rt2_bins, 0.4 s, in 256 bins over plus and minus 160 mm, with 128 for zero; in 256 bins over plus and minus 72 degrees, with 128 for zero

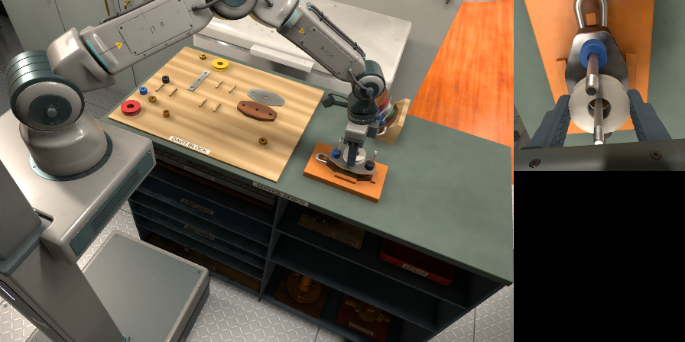R 428 -564 885, -1 -15 -99, 100 -3 -1, 55. Base. Camera -315 -535 1585, 62 20 -76, 38 -92 7

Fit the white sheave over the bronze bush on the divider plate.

0 127 129 125 141 128 128 150 128 128 128
